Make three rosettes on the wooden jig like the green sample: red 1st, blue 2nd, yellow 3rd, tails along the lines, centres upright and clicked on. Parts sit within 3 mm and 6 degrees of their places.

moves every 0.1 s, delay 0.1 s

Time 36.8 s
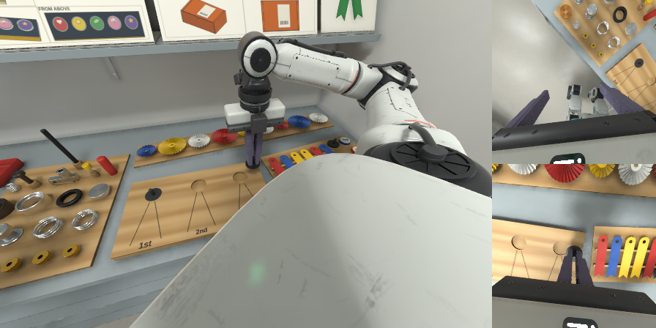C545 R502586333501600500597499525009e573538344 L409545237500600500535500594128e402497165 E448546

R447500485500500501500
R448501485
R450504485e449497504
R459511488e463495501
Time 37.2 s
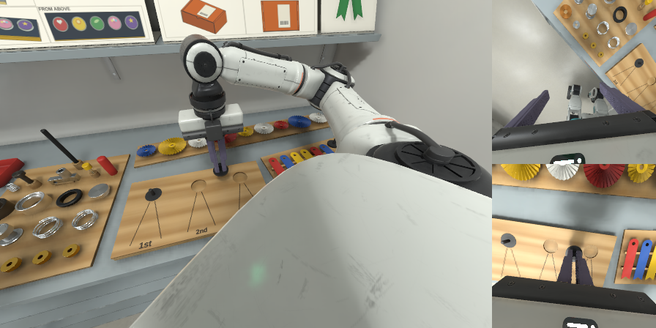C545 R479586326501600500597499525009e546540350 L409545237500600500535500594128e402497165 E448546

R470517492e475500499
R483517496
R493514498
R499510500
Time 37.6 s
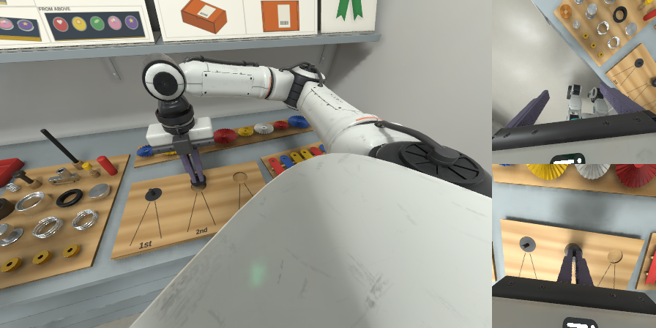C546 R465593322501600500597499525009e533540350 L409545237500600500535500594128e402497165 E448546

R500506500
R500503500
hold
R500501500
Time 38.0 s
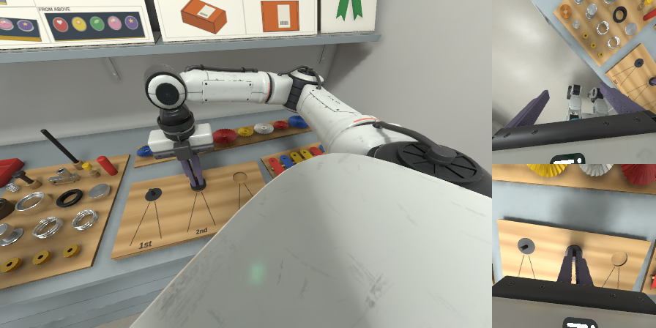C545 R465596322500600500597500525009e533541350 L409545237500600500535500594128e402497165 E448546

hold
hold
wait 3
R500501500
R501503500
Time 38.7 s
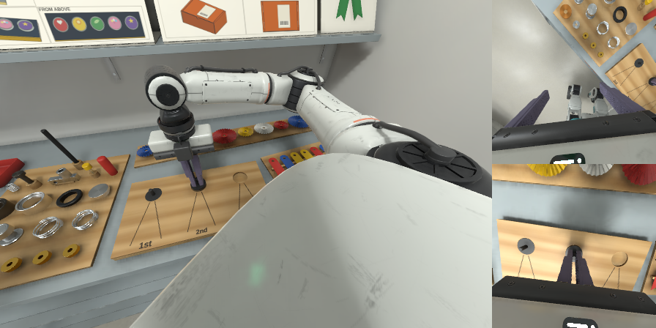C545 R465596322500600500597500525009e533541350 L409545237500600500535500594128e402497165 E448546

R501505500
R500505500
R500505500
hold
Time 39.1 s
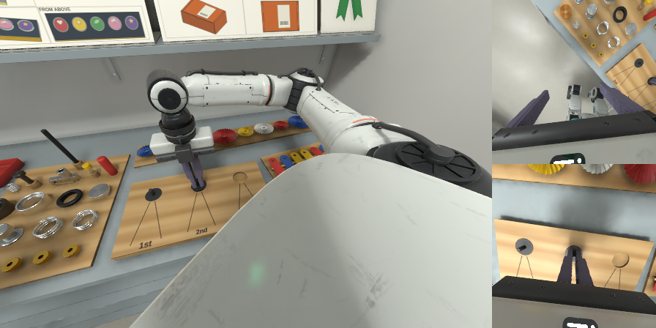C545 R465598322500600500597500525009e533542350 L409545237500600500535500594128e402497165 E448546

hold
R500500500
hold
R500500500500500500516
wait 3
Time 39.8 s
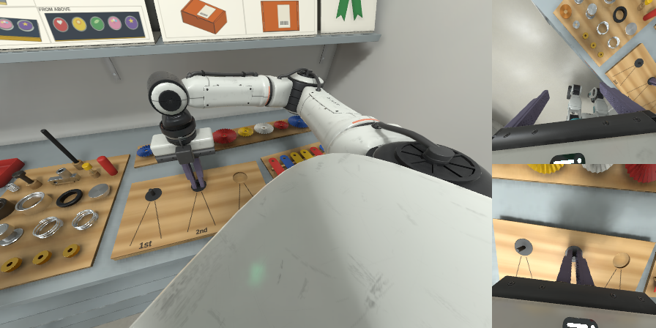C545 R465598322500600500597500525021e533542350 L409545237500600500535500594128e402497165 E448546

R500495500
R501486501
R507480503
R519479508
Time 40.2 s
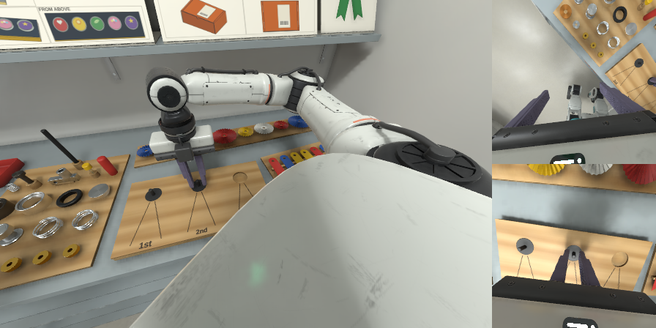C545 R465596322500600500597500525025e533541350 L409545237500600500535500594128e402497165 E448546

R532483514
R544491518
R549497520
R551500521
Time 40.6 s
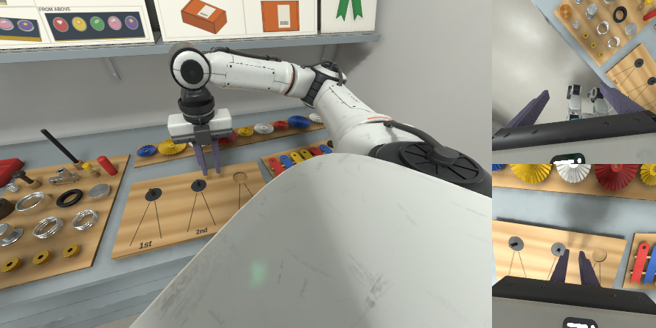C545 R478589327500600500597500525025e548539350 L409545237500600500535500594128e402497165 E448546

R551501522
R551500522
R551500522
R552500521
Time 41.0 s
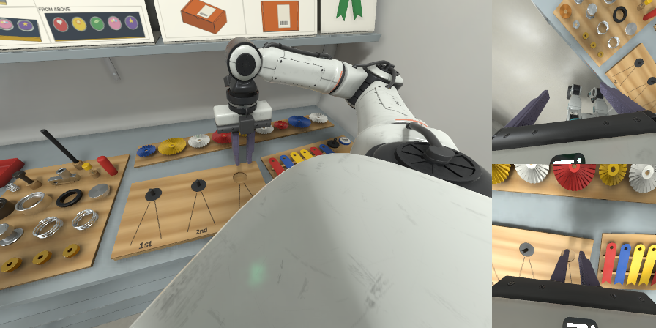C545 R500588337499600500597501525025e574537343 L409545237500600500535500594128e401497165 E448546

R551500521
R551500522e540495467
R551500522e535498466
R551500522
